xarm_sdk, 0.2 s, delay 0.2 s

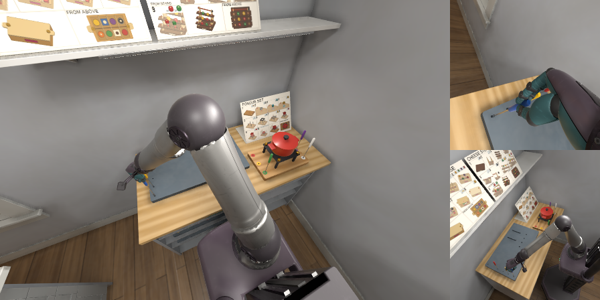R 493 341 212, 4 3 -100, 77 64 6, 2, tips 15 37 124, 24 50 125, 6 58 125, -10 38 58, -22 41 52. Base. Camera 14 125 831, 60 -26 -76, -39 -92 0
arm.set_servo_cartesian([492.5, 341.2, 212.1, 176.8, 0.1, 129.9])
arm.set_gripper_position(20)
arm.move_thumb(15.4, 36.7, 123.7)
arm.move_index(23.8, 49.9, 125.0)
arm.move_middle(6.3, 58.0, 125.4)
arm.move_ring(-9.5, 38.4, 58.0)
arm.move_little(-21.8, 41.1, 51.9)
base.move(0.0, 0.0, 0.0)

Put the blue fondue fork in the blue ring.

arm.set_servo_cartesian([495.4, 277.9, 262.8, 176.9, 0.1, 124.0])
arm.set_gripper_position(0)
arm.move_thumb(15.7, 45.9, 120.7)
arm.move_index(23.1, 47.1, 123.2)
arm.move_middle(6.0, 52.5, 123.2)
arm.move_ring(-9.7, 38.8, 58.1)
arm.move_little(-21.4, 41.1, 52.4)
base.move(0.0, 0.1, 0.0)
